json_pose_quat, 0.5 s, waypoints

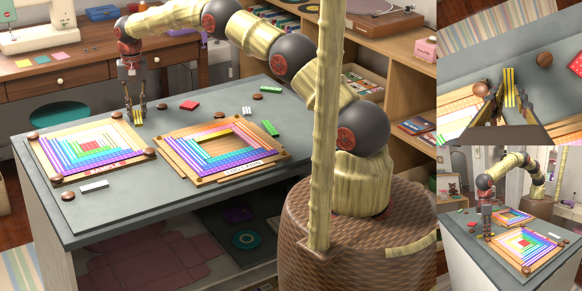R 836 83 38, 0 0 -100, -49 -87 0, 25. Base. Camera -697 990 920, 68 -54 -50, -64 -77 -3
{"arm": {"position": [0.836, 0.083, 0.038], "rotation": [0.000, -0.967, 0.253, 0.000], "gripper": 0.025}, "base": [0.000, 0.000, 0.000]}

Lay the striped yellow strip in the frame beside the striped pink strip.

{"arm": {"rotation": [0.001, -0.966, 0.258, 0.000], "gripper": 0.019}}
